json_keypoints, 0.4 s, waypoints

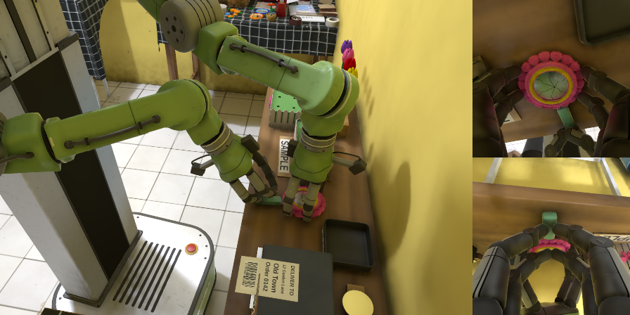R 410 -21 794, 56 14 -81, -25 97 0, 3, tips 18 -10 146, 18 9 146, -18 6 144, -18 -6 144. L 490 -7 778, 0 0 -100, -19 -98 0, 71, tips 19 43 147, 18 -44 147, -18 -45 147, -18 45 147. Base. Camera 479 -494 1313, -20 71 -67, 96 27 0
{"right": {"points": [342.2, -37.8, 891.3, 412.6, -31.6, 793.7, 407.1, -9.7, 793.7], "thumb": [17.9, -9.5, 145.9], "index": [18.4, 9.1, 145.6], "middle": [-18.4, 5.6, 144.1], "ring": [-18.4, -5.5, 144.1]}, "left": {"points": [490.4, -7.1, 898.3, 481.8, -51.8, 778.3, 499.1, 37.2, 778.2], "thumb": [19.3, 42.8, 146.6], "index": [18.4, -43.9, 146.6], "middle": [-18.4, -45.0, 146.7], "ring": [-18.4, 44.5, 146.7]}, "base": [0.0, 0.0, 0.000]}

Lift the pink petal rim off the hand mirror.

{"right": {"points": [342.1, -38.3, 889.7, 412.1, -30.9, 792.1, 407.2, -11.6, 792.0], "thumb": [18.9, 3.5, 139.9], "index": [18.4, -8.9, 136.6], "middle": [-18.4, -9.5, 137.1], "ring": [-18.4, 8.5, 137.1]}, "left": {"points": [492.5, -6.9, 904.6, 483.0, -44.8, 785.0, 496.9, 29.6, 784.3], "thumb": [18.5, 12.2, 139.3], "index": [18.4, 1.5, 132.9], "middle": [-18.4, 3.0, 132.7], "ring": [-18.4, -2.3, 132.9]}}
